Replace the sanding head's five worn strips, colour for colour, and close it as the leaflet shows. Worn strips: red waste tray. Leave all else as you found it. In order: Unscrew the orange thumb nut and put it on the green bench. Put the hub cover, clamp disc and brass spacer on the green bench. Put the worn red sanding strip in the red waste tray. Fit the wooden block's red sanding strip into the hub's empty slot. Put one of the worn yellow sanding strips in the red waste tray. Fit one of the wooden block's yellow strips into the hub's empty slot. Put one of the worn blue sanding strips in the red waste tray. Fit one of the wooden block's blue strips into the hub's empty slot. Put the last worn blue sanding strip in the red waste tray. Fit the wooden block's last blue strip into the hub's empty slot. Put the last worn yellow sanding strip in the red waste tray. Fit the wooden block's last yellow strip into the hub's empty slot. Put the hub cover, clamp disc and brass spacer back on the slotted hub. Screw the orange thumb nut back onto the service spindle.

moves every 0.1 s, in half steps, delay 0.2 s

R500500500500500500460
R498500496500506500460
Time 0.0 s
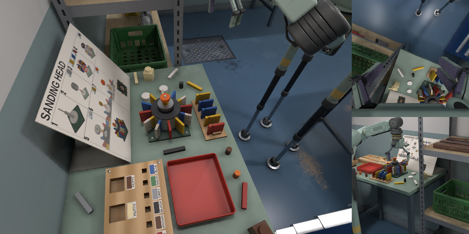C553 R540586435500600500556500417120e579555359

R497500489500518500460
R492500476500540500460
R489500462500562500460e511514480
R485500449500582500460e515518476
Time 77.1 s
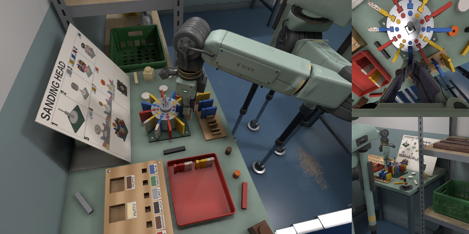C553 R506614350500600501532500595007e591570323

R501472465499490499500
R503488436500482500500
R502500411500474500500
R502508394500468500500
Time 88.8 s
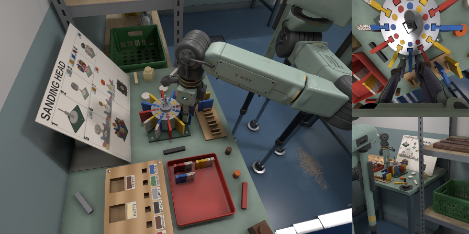C553 R507624350499600500532500595022e592576321

R496458499500510500500
R483466492500530500500e487476507
R470478485500554500500e479474510
R457486478500582500500
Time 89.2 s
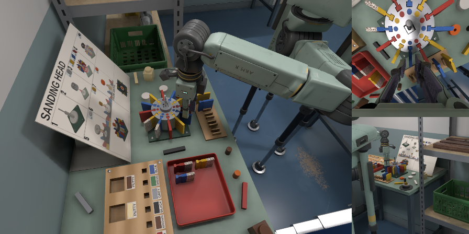C553 R506617350500600500537500593022e590572322

R450492474500598500500
R443496473500606500500e455500512
R441500472499608501500e454488517
R444502472499608501500
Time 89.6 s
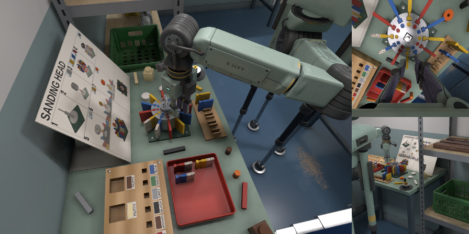C553 R497614345500600500583499556022e581572324

R450508474499600501500
R458516480499580501500
R471522487499552501500
R486532492500528500500
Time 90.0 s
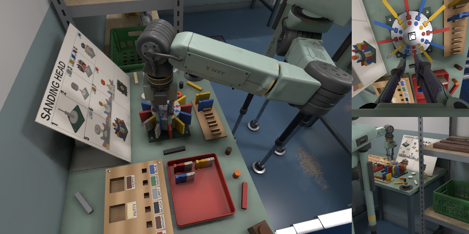C553 R486615339500600500599500486022e572573327

R496538496500510500500
R500536500
R501530501
R500518500
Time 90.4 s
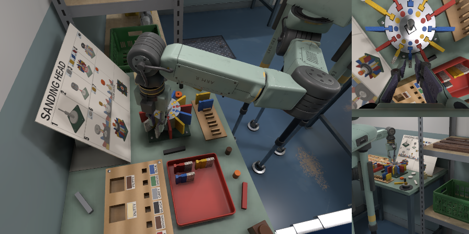C553 R483622338501600500595499468022e571577327

hold
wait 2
R500500500500500500478
hold
hold
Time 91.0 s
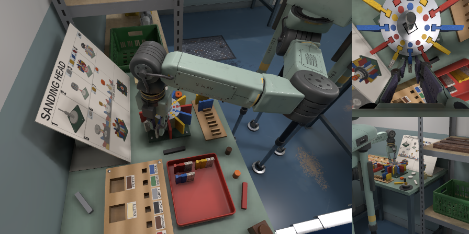C553 R483625338500600500595500468022e571578326

hold
hold
hold
hold
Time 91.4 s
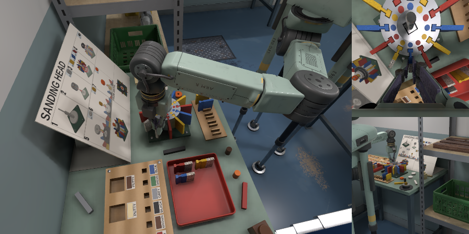C553 R483625338500600500595500468008e571578326

hold
R500492500
R500482500
R500464500
